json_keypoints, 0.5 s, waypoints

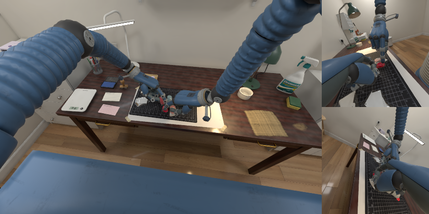R 627 -36 34, 13 4 -99, 43 90 9, 0, tips 56 124 151, 50 176 193, 9 64 103, -19 60 95. L 715 166 14, -26 -12 -96, -13 99 -9, 0, tips 56 -124 151, 51 -176 193, 9 -65 103, -18 -60 95. Camera 100 13 704, 64 9 -76, 15 -99 0
{"right": {"points": [611.5, -40.9, 152.4, 622.6, -44.8, 32.6, 631.2, -26.9, 34.5], "thumb": [55.6, 123.9, 150.9], "index": [50.3, 175.9, 193.1], "middle": [9.3, 64.2, 103.1], "ring": [-18.5, 59.9, 94.8]}, "left": {"points": [746.6, 180.9, 128.6, 713.9, 176.1, 12.8, 716.5, 156.4, 14.6], "thumb": [56.0, -123.7, 151.3], "index": [50.6, -175.6, 193.5], "middle": [9.3, -64.6, 103.1], "ring": [-17.9, -60.1, 95.2]}}

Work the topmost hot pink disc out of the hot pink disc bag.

{"right": {"points": [590.9, -40.6, 145.7, 601.8, -44.6, 25.9, 610.4, -26.6, 27.7], "thumb": [55.5, 123.9, 150.8], "index": [49.6, 174.9, 193.2], "middle": [9.3, 64.2, 103.2], "ring": [-18.5, 60.0, 94.7]}, "left": {"points": [745.5, 181.9, 135.8, 712.7, 177.1, 20.0, 715.4, 157.4, 21.8], "thumb": [56.0, -123.9, 151.1], "index": [50.5, -175.5, 193.5], "middle": [9.4, -64.6, 103.0], "ring": [-17.9, -60.2, 95.0]}}
